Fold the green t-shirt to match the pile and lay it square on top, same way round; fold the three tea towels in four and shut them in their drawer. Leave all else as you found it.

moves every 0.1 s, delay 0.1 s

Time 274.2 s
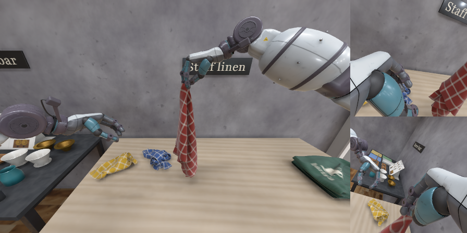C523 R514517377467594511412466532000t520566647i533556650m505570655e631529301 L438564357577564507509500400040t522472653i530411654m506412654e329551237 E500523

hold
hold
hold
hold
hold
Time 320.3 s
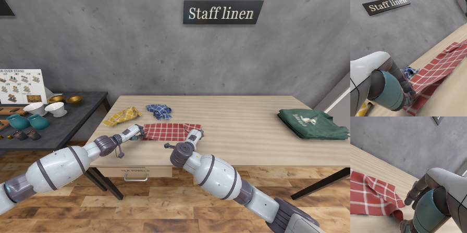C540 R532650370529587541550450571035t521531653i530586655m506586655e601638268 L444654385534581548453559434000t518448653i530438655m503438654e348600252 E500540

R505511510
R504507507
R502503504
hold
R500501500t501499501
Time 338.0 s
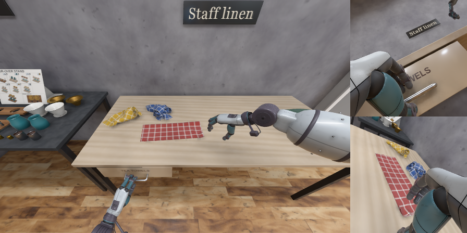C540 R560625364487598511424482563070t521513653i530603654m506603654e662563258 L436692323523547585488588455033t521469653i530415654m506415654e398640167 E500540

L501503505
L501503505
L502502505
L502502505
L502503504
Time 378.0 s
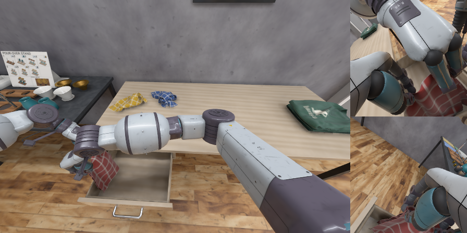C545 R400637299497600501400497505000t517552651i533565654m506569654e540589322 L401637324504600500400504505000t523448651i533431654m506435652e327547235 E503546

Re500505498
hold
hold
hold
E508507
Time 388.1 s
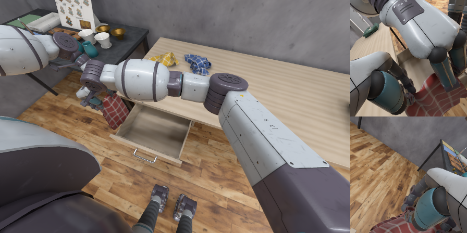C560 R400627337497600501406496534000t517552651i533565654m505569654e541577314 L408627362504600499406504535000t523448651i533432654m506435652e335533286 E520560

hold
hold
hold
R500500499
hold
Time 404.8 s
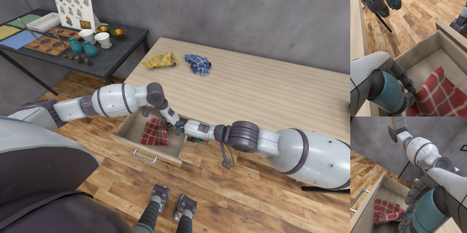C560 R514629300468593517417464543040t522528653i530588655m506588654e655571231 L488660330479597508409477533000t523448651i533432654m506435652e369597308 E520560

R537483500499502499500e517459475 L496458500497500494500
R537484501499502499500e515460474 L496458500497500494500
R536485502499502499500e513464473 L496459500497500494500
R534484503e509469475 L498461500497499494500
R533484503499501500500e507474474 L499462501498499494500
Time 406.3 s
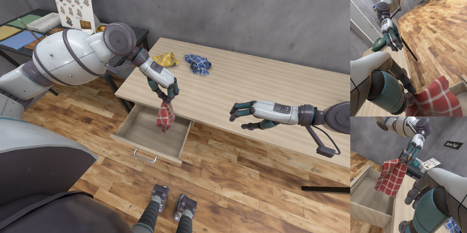C560 R570605307470594518420465549040t522528653i530588655m506588654e664542192 L491596332512599497405512528000t523448651i533432654m506435652e357573311 E520560

R523489509 L507465505498498494500
R521489509500501500500 L508466505498497494500
R519490509500501501500 L509467506498496494500
R518490508501501501500 L511467508499496493500
R518491508501501501500 L514468509499495493500e507498510
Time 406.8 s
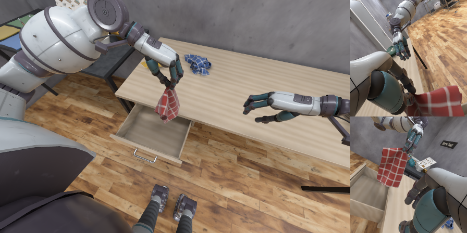C560 R581599312470593519421464550040t522528653i530588655m506588654e663541189 L496577335523597495405523522000t523448651i533432655m506435652e360572315 E520560

R517491508501501502500 L516468510499495493500e510499512
R516491508501501502500 L518469512499495492500e513502513
R515491508501501501500 L519469514499496492500e516503514
R514492508501502501500 L520471514499496493500
R513491508 L521470514499495493500
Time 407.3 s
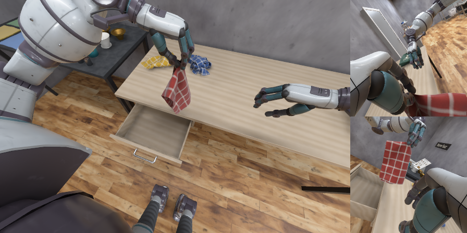C560 R589594316468592522423461551040t522528653i530588655m506588654e663540188 L506560341536593496408536513000t523448651i533431655m506435652e368572323 E520560

R513493507501501502500 L522471514499495493500
R512492507501501502500 L522470513500495492500
R511494507501501501500 L522471513500495492500
R509494508501501501500 L522471513499495493500
R509494508502502502500 L521472512499495493500
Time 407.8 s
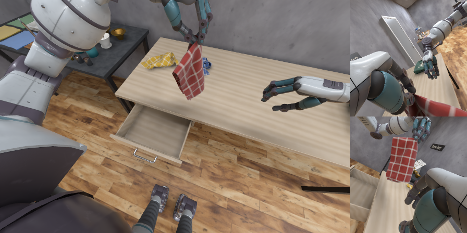C560 R595590320466591524425458552040t522528653i530588655m506588654e663540189 L518543348547588497412547504000t523448651i533431655m506435652e379573332 E520560

R509494508502502503500 L521472511500495493500
R508495507503502504500 L521472510501495493500
R508495507503503504500 L522472511501495494500e519492515
R508496507503503504500e500498498 L523472511501495494500i496526488
R506495507503503504500 L523472510501495494500
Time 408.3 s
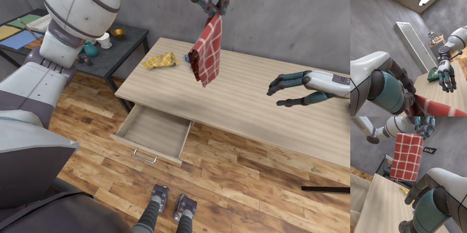C560 R599587325461587530431451553040t522528653i530588655m506588654e663540188 L530528354557582502418557497000t522448651i532431655m506435652e391569340 E520560

R505496507503502503500 L524473510501495494500
R505498507503502503500 L524475510501495494500m501509496
R504497507503502503500 L522476510501495494500t505467484
R503497506502502503500 L519479508501496495500
R501498504502502503500 L514485505501497496500
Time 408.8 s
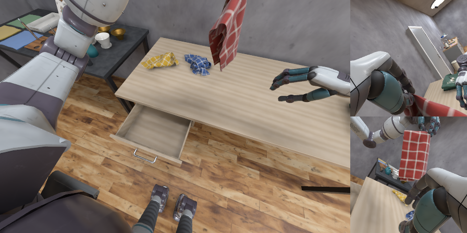C560 R602585329457583535436444553040t522528653i530588655m506588654e663541189 L542514360564576508424564491000t521448651i530431655m506434653e403565347 E520560

R501499502 L509490504500498497500i498527488
R500500501 L505495502500499498500i498528487
hold
hold
hold
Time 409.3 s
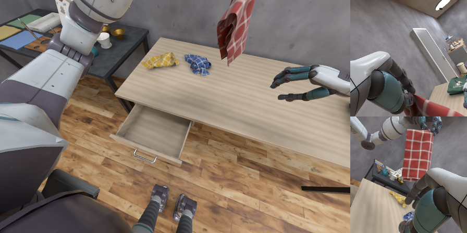C560 R602585329456582537437443553040t522528653i530588655m506588654e663541189 L545512361566575509426566490000t522448652i531431655m506435653e406565348 E520560

hold
E494491
E479467
E459435
E442408
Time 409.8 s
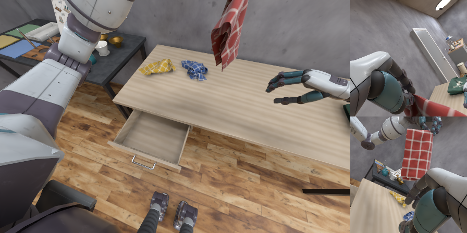C553 R595587335454582533433443548040t522528653i530588655m506588654e666543199 L536514362565575514427567485000t522448652i531431655m506435653e398567339 E516554

E435398
E441408
E459437
hold
hold
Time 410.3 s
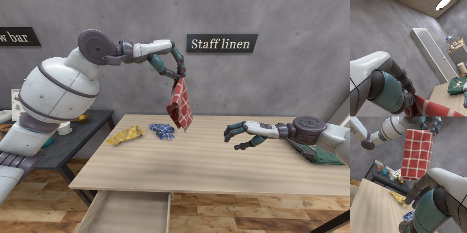C529 R564596352446582520423443528040t522528653i530588655m506588654e669552240 L500522363559575531434567466000t522448652i531431655m506435653e373576304 E500529

hold
hold
hold
hold
hold
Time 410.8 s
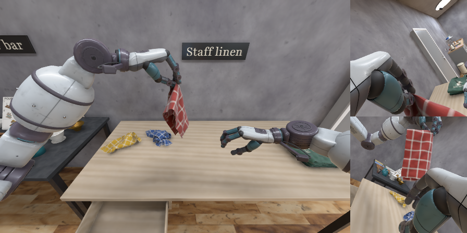C528 R563596352446582519423443528040t522528653i530588655m506588654e669552241 L499523363559575531434567465000t522448652i531431655m506435653e372576303 E500529

hold
hold
hold
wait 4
R499496499501499499500t500499500i500501500m500501500 L499503502499501502500
R497491497502498497500t500495500i500504500m500505500 L499507504498503504500
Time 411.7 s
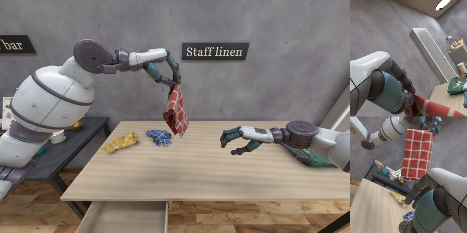C528 R562596352446582519423443528040t522528653i530588655m506588654e669552242 L499523363559575531434566465000t522448652i531431655m506435653e372576303 E500529

R495487495503498495500t500492500i500508500m500508500 L499511506498505506500
R493484494503497494500t500490500i500510500m500510500 L499514508497506508500
R492481494504496493500t500489500i500511500m500510500 L499517509496507510500
R491480493504495492500t500489500i500511500m500511500 L499518509496508511500
R490481492504495492500t500491500i500509500m500509500 L500519509496509511500
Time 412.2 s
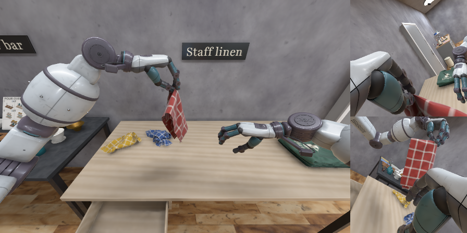C528 R559588350454586522416450520066t521515653i530601655m506601655e669549242 L498531366550584521422554470000t522448652i531431655m506435653e376573307 E500529

R490481492504496492500 L500519509496508511500
R489481492504496492500 L500520508496508511500
R489480492504496492500 L499519508496508511500
R488481491505496492500e498489507 L499521508497508511500
R487482491506497492500 L500521507498507511500
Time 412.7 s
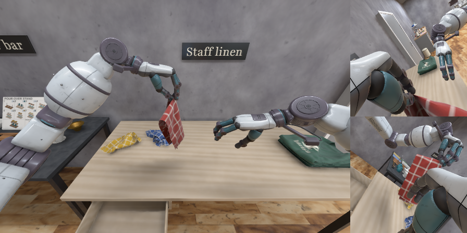C528 R554578345466590526408462509080t521508653i530608655m506608655e668545245 L497542370535593508409536480000t522448652i531431655m506435653e383570312 E500529

R486481491507497492500 L500521507498507511500
R486482490507497492500 L500522506499507511500
R485483490507498492500 L501522506499507511500
R484483490507498492500 L501522506499506511500e510491508
R485484491506498493500 L501520506499506510500
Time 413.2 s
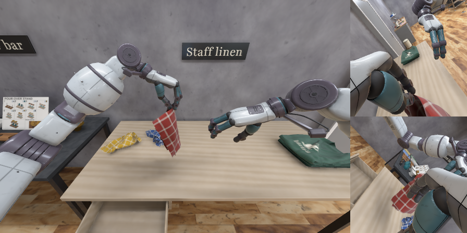C528 R547568341478591536403476501080t521508653i530608655m506608655e666541250 L496554373516599502402516492000t522448652i531431655m506435653e389567317 E500529

R486487492505498494500 L500518505499505508500
R489490494504498495500 L500513503500504506500
R493493496502499497500 L500509502500503505500
R497496498501500499500
R499499499 L501501500
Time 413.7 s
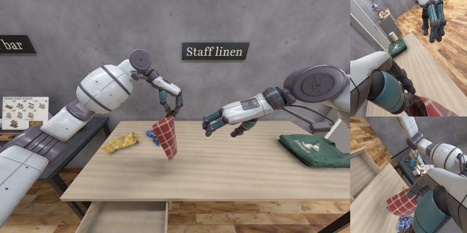C528 R542562337486589542401486497080t521508653i530608655m506608655e665538254 L496562375504600500400504500000t522448652i531431655m506435653e393565319 E500529

hold
hold
hold
hold
hold
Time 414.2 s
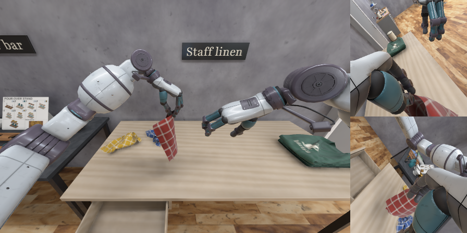C528 R541562337486589542401485497080t521508653i530608655m506608655e665538254 L496562375504600500400504500000t522448652i531431655m506435653e392565319 E500529

hold
hold
hold
hold
hold
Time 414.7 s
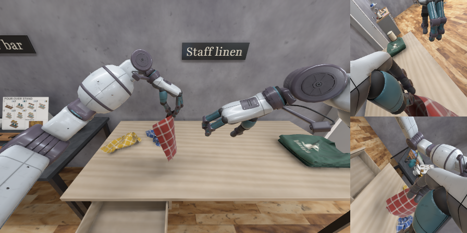C528 R541562337486589542401485497080t521508653i530608655m506608655e665538254 L496562375504600500400504500000t522448652i531431655m506435653e392565319 E500529

hold
hold
hold
hold
hold
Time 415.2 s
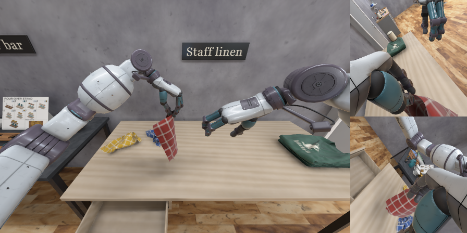C528 R541562337486589542401485497080t521508653i530608655m506608655e665538254 L496562375504600500400504500000t522448652i531431655m506435653e392565319 E500529

hold
hold
hold
hold
hold
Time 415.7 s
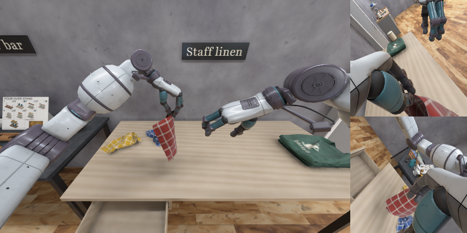C528 R541562337486589542401485497080t521508653i530608655m506608655e665538254 L496562375504600500400504500000t522448652i531431655m506435653e392565319 E500529

hold
hold
L500500500501498499500
L500500500501496497500
L500500500501494496500
